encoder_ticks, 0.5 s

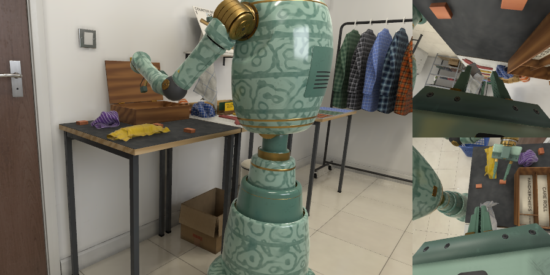R joints 67 26 -30 102 152 -145 -160, 443 -109 1152, -14 55 -82, 97 26 1, 2. L joints 42 12 -15 80 117 -130 -24, 500 88 956, -15 -74 -65, 98 -20 -1, 44. Torso joints 360. Base. Camera -597 1108 1094, 64 -74 -22, -75 -66 4
2810,2348,1705,3209,3779,403,228,2,2525,2181,1876,2961,3384,572,1772,44,360,0,0,2048

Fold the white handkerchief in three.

2813,2337,1687,3232,3824,389,226,3,2630,2171,1800,2830,3536,465,1738,45,359,0,0,2048
